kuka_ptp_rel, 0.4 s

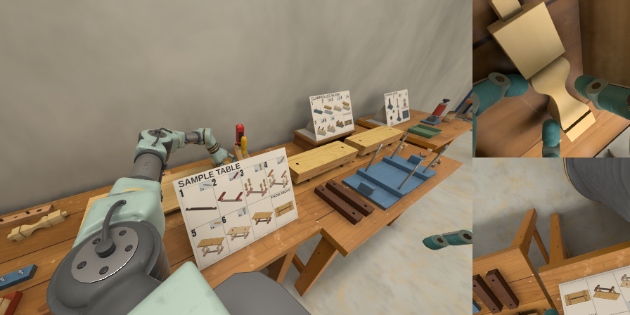R joints 112 35 -74 120 -108 132 112, 353 -135 326, 0 0 -100, -37 93 0, 142, tips 0 -82 147, 71 41 147, -71 41 147. L joints 85 67 -108 55 -69 66 -58, 541 567 29, 35 -30 -89, 90 -17 41, 48, tips 0 32 146, 28 -16 147, -28 -16 147. Torso joints 331. Base. Head 45 35. Camera 89 64 583, 58 58 -57, 70 -71 0

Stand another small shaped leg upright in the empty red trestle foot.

R: PTP_REL {A1 -0.02, A2 -0.15, A3 -0.20, A4 -0.31, A5 -0.12, A6 -0.02, A7 -0.20}
L: PTP_REL {A1 -1.15, A2 -0.56, A3 0.36, A4 -1.02, A5 0.79, A6 -0.31, A7 -0.74}
L: GRIP(45.8)
L: SET_thumb({thumb_x 0.0, thumb_y -2.3, thumb_z 0.1})
L: SET_index({index_x -1.8, index_y 0.9, index_z 0.5})
L: SET_middle({middle_x 3.2, middle_y 1.8, middle_z 0.0})
